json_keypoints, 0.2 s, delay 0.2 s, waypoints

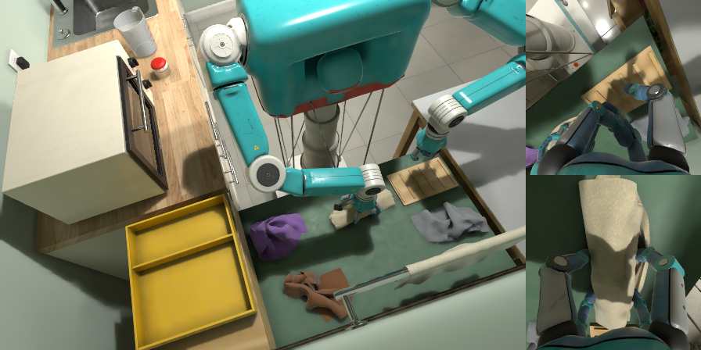R 346 11 766, 0 1 -100, -80 60 0, 76, tips 0 -45 123, 45 0 123, 0 44 123, -46 0 123. L 262 243 850, 1 0 -100, -19 98 0, 35, tips 0 28 123, -17 0 77, 0 -20 123, 12 0 98. Base. Camera 670 -264 1773, -48 0 -88, 25 96 -14
{"right": {"points": [345.6, 10.2, 885.7, 384.1, -18.0, 765.6, 307.0, 39.7, 765.9], "thumb": [0.0, -45.4, 123.0], "index": [45.0, 0.0, 123.1], "middle": [0.0, 44.4, 122.9], "ring": [-45.8, 0.0, 122.9]}, "left": {"points": [261.2, 243.0, 969.7, 256.8, 270.2, 849.8, 267.1, 216.5, 849.7], "thumb": [0.0, 28.2, 122.8], "index": [-17.1, 0.0, 77.2], "middle": [0.0, -19.9, 122.9], "ring": [11.8, 0.0, 98.1]}, "base": [0.0, 0.0, 0.000]}

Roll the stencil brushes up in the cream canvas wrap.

{"right": {"points": [345.0, 9.4, 883.1, 377.8, -13.7, 762.9, 312.2, 34.8, 763.4], "thumb": [0.0, -32.7, 121.2], "index": [24.2, 0.0, 120.0], "middle": [0.0, 25.4, 119.9], "ring": [-27.1, 0.0, 120.0]}, "left": {"points": [262.1, 243.8, 969.3, 257.7, 270.8, 849.3, 268.2, 217.5, 849.2], "thumb": [0.0, 28.3, 122.8], "index": [-17.5, 0.0, 80.1], "middle": [0.0, -20.0, 122.8], "ring": [18.7, 0.0, 88.1]}, "base": [0.3, 0.0, 0.001]}
